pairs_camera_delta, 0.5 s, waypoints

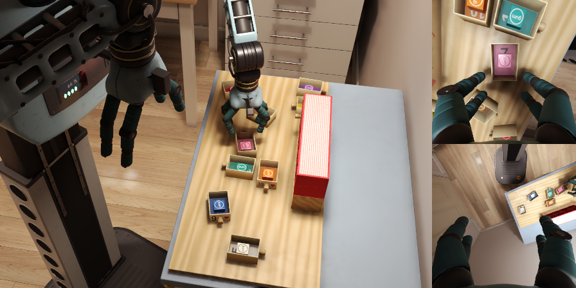R -108 -28 780, 0 67 74, 53 -63 56, 112, tips 19 -66 131, 19 66 131, -19 66 131, -19 -66 131. L 77 -51 1390, 1 71 71, -100 7 -5, 60, tips 19 38 131, 19 -38 131, -19 -38 131, -19 38 131. Base. Camera 1873, -1 -67 -74

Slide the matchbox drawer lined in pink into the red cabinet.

R: position x=+0 y=+0 z=+0 rotation rx=+0.1 ry=+0.0 rz=+0.0 | L: position x=+0 y=+18 z=+20 rotation rx=+0.0 ry=-0.1 rz=-0.1 grip=+1 thumb thumb_x=+0 thumb_y=+0 thumb_z=+0 index index_x=+0 index_y=+0 index_z=+0 middle middle_x=+0 middle_y=+0 middle_z=+0 | base forward=+0 left=+0 turn_left=+0.0
